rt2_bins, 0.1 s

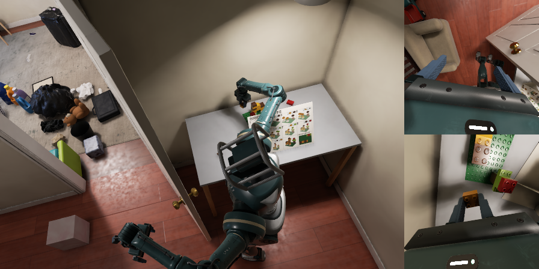R 169 -697 157, 0 0 -100, -82 57 0, 30. L 431 367 491, 0 0 -100, 0 -100 0, 110. Base. Camera -2 508 1625, 23 -52 -82, -97 -20 -14

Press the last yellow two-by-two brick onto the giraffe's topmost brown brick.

0 115 121 133 129 128 108 255 128 128 128 128 128 128 0 128 128 128
